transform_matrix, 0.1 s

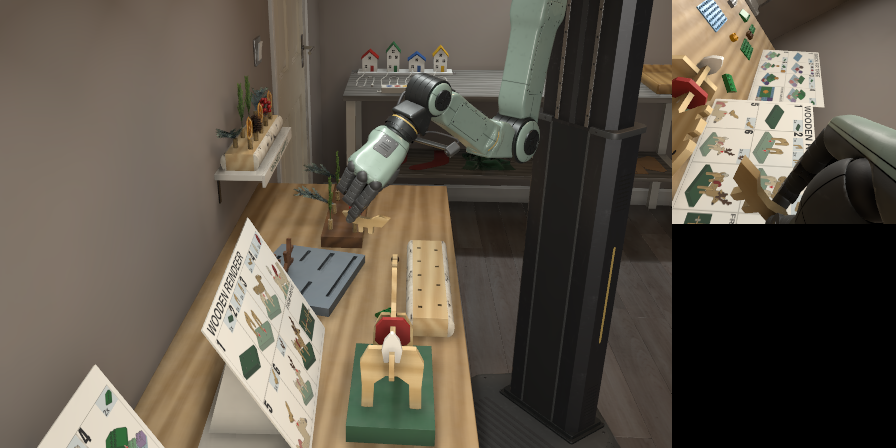R 611 74 306, 31 -38 -87, 84 54 6, 0, tips 19 43 148, 22 66 151, 8 54 76, -13 52 67. Base. Camera 1293 1110 834, -48 -78 -41, -85 53 -2
matrix: -0.447 0.841 0.305 0.611 0.754 0.538 -0.378 0.074 -0.482 0.061 -0.874 0.306; gripper: 0.000; thumb: 0.019 0.043 0.148; index: 0.022 0.066 0.151; middle: 0.008 0.054 0.076; ring: -0.013 0.052 0.067
base: 0.000 0.000 0.000

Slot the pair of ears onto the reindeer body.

matrix: -0.557 0.746 0.365 0.618 0.678 0.662 -0.319 0.128 -0.480 0.069 -0.875 0.301; thumb: 0.022 0.053 0.145; index: 0.024 0.056 0.146; middle: 0.008 0.053 0.076
